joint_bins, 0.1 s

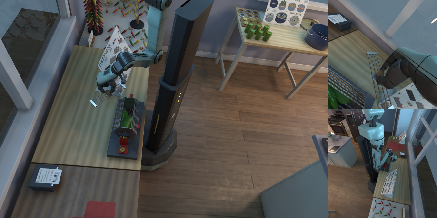R joints -92 -11 138 -28 -106 44, 145 327 264, -7 -6 -100, 81 57 -9, 9, tips 21 35 148, 21 73 150, 8 54 76, -13 52 68. Torso joints 824. Base. Camera -460 956 1352, 21 -54 -81, -83 -54 15

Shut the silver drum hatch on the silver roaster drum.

111 126 129 126 132 126 0 128 128 128 128 128 128 128 128 128 128 128 128 128 128 128 128
